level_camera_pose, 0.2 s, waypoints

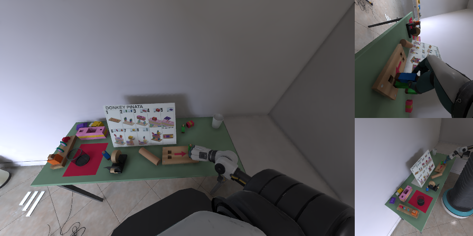R 91 663 348, -20 73 65, -98 -20 -8, 10, tips 15 28 124, 16 61 125, 6 45 62, -10 43 56, -22 42 51. Base. Head -25 46. Camera 769, 0 72 69, 100 0 0
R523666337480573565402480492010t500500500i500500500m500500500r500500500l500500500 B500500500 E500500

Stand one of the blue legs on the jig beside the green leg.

R525668338480573566402480492000t502523492i504478491
